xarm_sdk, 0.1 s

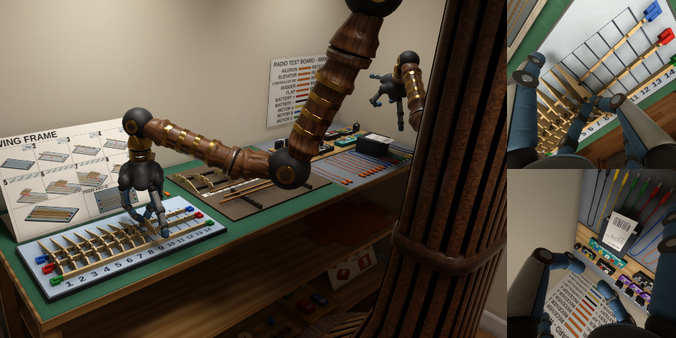R 519 -622 1008, 49 -42 -77, 42 88 -22, 37, tips 0 -29 163, 146 0 157, 0 28 163, -146 0 158. L 528 564 838, 0 0 -100, 2 -100 0, 0, tips 0 8 177, 116 0 177, 0 -8 178, -116 0 177. Base. Camera -478 1077 1483, 67 -62 -40, -66 -75 5
right.set_servo_cartesian([518.6, -621.8, 1008.2, -164.1, 37.2, 164.3])
right.set_gripper_position(161)
right.move_thumb(0.0, -28.7, 163.2)
right.move_index(146.1, -0.1, 157.3)
right.move_middle(0.1, 28.0, 163.2)
right.move_ring(-145.8, -0.1, 157.6)
left.set_servo_cartesian([528.2, 563.7, 838.3, -179.7, 0.1, 0.9])
left.set_gripper_position(0)
left.move_thumb(0.0, 8.2, 177.3)
left.move_index(116.5, 0.0, 177.1)
left.move_middle(0.3, -8.1, 177.9)
left.move_ring(-115.6, 0.2, 177.2)
base.move(0.0, 0.0, 0.0)

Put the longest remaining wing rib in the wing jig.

right.set_gripper_position(162)
right.move_index(146.3, -0.1, 157.0)
right.move_middle(0.2, 28.1, 163.2)
right.move_ring(-145.8, -0.1, 157.7)
left.set_servo_cartesian([528.6, 564.0, 836.4, -179.0, 0.1, 0.6])
left.set_gripper_position(2)
left.move_thumb(0.0, -20.3, 155.0)
left.move_index(116.1, 0.0, 177.3)
left.move_middle(0.3, 33.8, 141.1)
left.move_ring(-115.9, 0.2, 176.6)
